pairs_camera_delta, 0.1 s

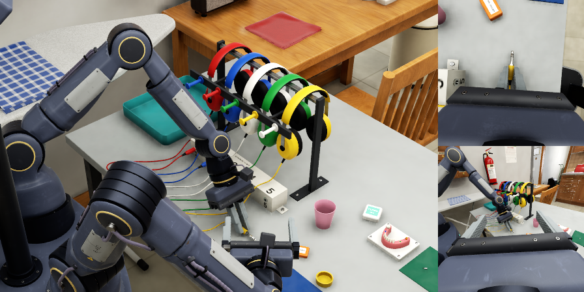R 78 151 1397, 2 -55 83, 100 1 -2, 110. L 57 199 1808, 32 92 23, -76 40 -51, 11. Camera 1275, -1 -79 -61

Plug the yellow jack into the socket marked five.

R: rotation rx=+0.0 ry=+0.0 rz=-0.1 | L: position x=+0 y=-1 z=-1 grip=-11
